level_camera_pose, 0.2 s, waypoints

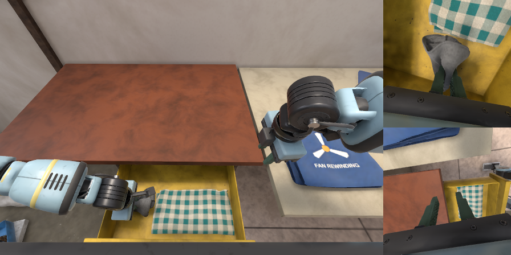R 203 401 246, 0 99 14, 7 14 -99, 36. L -207 647 183, -1 99 16, -1 16 -99, 13. Base. Head 0 50. Camera 1342, 0 77 64, 100 0 0
R551600311500599514507514401036 L448662296499599516499516401013 B500500500 E500500

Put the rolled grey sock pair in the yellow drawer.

R551600311500599514508514401036 L448664292499599511498511401023
